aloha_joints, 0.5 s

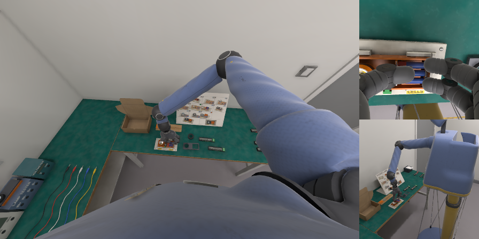R joints 81 8 -125 104 -64 -15 -74, 535 22 37, -2 -13 -99, -16 -98 13, 11, tips 0 -18 159, 15 15 160, -15 16 160. Torso joints 890. Base. Head -5 55. Camera 130 -9 935, 57 -5 -82, -9 -100 0
[1.414, 0.132, -2.185, 1.816, -1.119, -0.269, -1.297, 0.07, 0.000, -0.018, 0.159, 0.015, 0.015, 0.160, -0.015, 0.016, 0.160, 0.890, 0.000, 0.000, 0.000, -0.087, 0.960]

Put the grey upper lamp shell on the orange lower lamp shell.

[1.403, 0.291, -2.132, 1.946, -1.142, -0.355, -0.829, 0.40, 0.000, -0.043, 0.169, 0.015, 0.042, 0.171, -0.015, 0.042, 0.171, 0.890, 0.000, 0.000, 0.000, -0.087, 0.960]
